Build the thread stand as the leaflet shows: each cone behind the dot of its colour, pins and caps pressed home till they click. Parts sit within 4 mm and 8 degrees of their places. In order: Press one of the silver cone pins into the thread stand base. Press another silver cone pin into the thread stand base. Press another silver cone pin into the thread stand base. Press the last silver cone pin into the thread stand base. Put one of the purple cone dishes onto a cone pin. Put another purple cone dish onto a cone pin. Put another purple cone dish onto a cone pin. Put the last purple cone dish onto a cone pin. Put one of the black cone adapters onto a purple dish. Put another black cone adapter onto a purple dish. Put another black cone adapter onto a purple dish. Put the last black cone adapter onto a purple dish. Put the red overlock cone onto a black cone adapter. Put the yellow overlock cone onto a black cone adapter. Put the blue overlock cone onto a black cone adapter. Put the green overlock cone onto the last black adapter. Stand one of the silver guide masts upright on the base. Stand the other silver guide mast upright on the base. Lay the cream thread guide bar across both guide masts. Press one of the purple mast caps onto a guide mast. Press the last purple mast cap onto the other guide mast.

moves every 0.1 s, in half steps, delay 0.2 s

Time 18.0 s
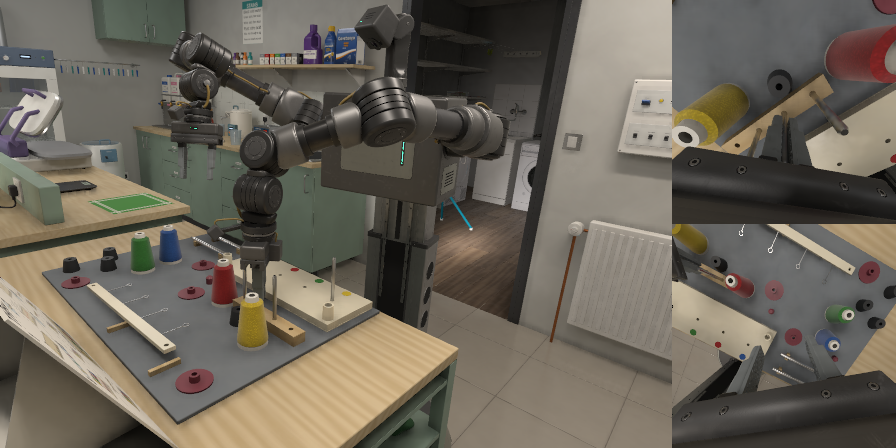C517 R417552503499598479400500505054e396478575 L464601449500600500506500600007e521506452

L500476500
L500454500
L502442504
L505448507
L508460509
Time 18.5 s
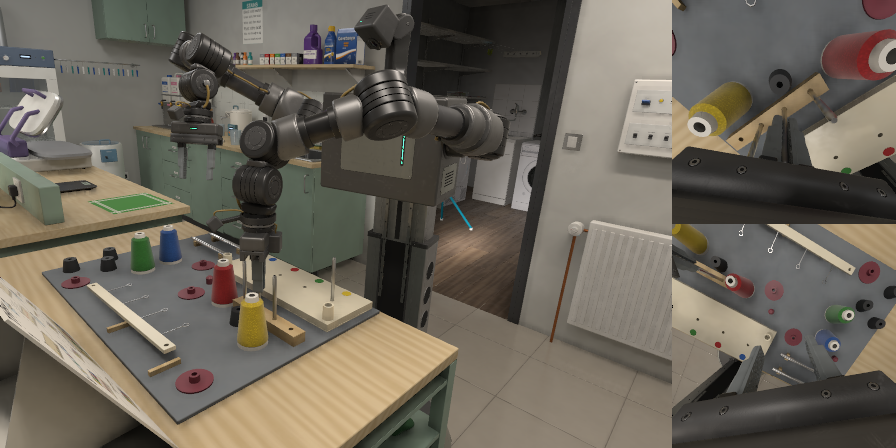C517 R417552503499598479400500505054e396478575 L464594449500600500506500600007e522501452

L512478516
L526488535
L540492555
L557504574
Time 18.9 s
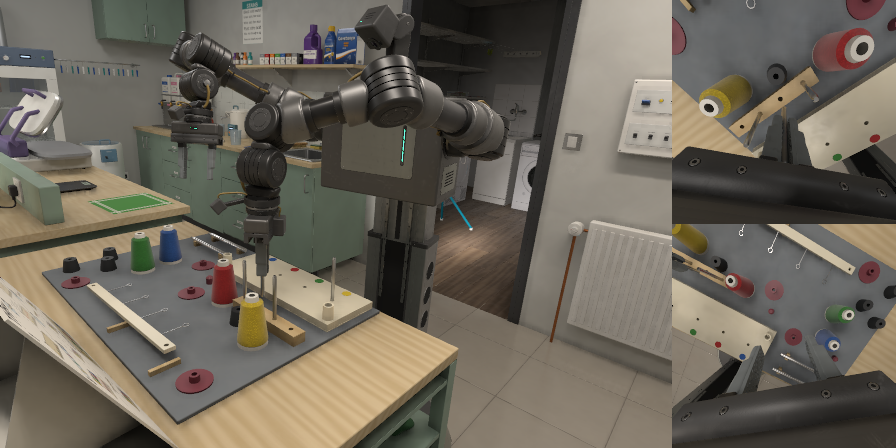C517 R417552503499598479400500505054e396478575 L467588453500600500506500600007e525496450

L566518586
L563528584
L550528570e504510493
L534522549
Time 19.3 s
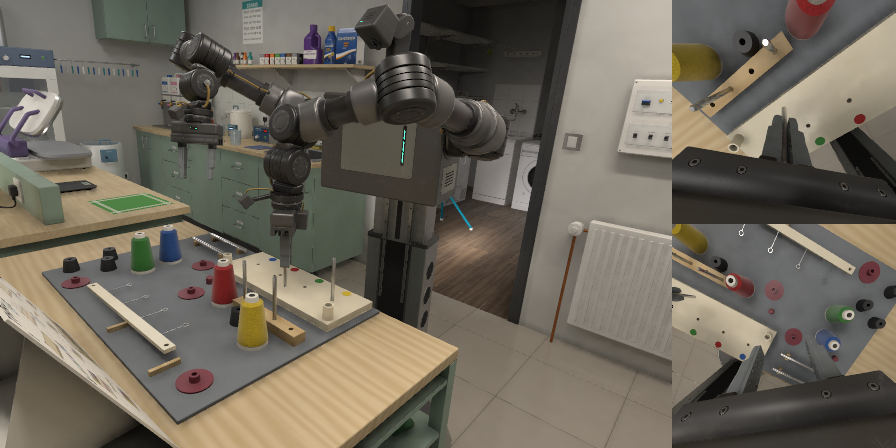C517 R418552503499598479400500505054e396478575 L479591469499600499506501600007e530497446

L521512528
L509504512
hold
hold
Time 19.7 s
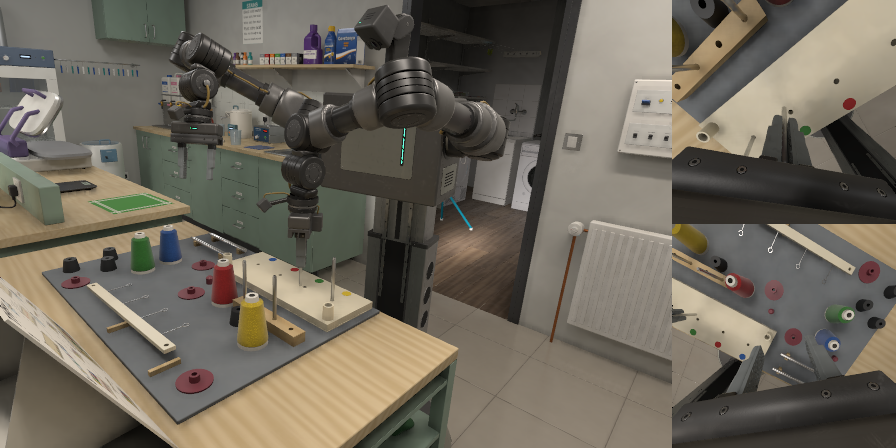C517 R417552503499598479400500505054e396478575 L484594476500600500506500600007e530498446

hold
hold
L507502508
L510504515
L510506515
